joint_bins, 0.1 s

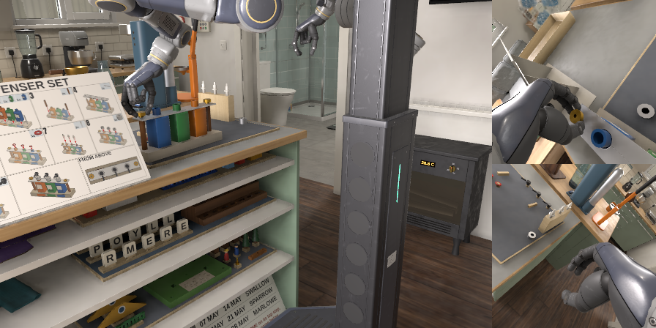R joints 92 70 -57 113 84 -90 -2, 388 -375 1146, 0 0 -100, 97 26 0, 34, tips 15 22 124, 24 72 126, 6 71 125, -10 40 66, -21 39 59. L joints 54 99 -107 112 62 -93 128, 439 311 1029, 0 0 -100, -38 -92 0, 19, tips 16 -30 124, 23 -64 125, 6 -64 125, -10 -40 65, -21 -39 59. Torso joints 663. Base. Camera -580 916 1247, 67 -67 -32, -71 -70 -3

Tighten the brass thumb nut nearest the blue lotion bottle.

128 128 128 128 128 128 128 91 128 128 128 128 128 128 128 128 128 128 128 128 128 128 128 145 130 127 137 115 156 94 5 128 126 127 128 129 127 128 129 127 128 128 127 129 128 127 128 128 128 128
